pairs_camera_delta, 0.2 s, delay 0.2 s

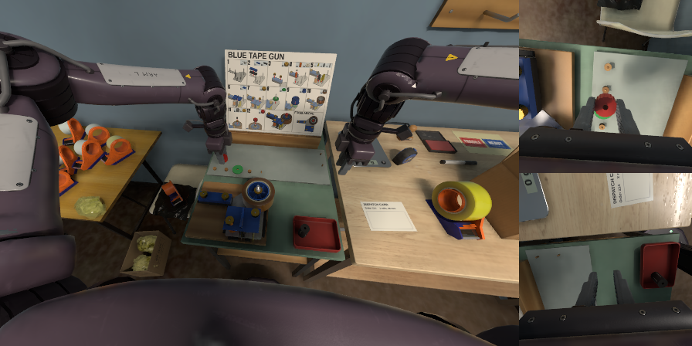R 248 -19 522, 1 60 80, -10 79 -60, 25. L -139 -61 660, 0 60 80, 10 -80 60, 32. Base. Head 6 53. Camera 1438, 0 -60 -80

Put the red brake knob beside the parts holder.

R: position x=+0 y=+0 z=+0 | L: position x=+0 y=+9 z=+13 rotation rx=-0.1 ry=+0.0 rz=+0.0 grip=-8 | base forward=+0 left=+0 turn_left=+0.0 | head pan=+0.1 tilt=+0.0
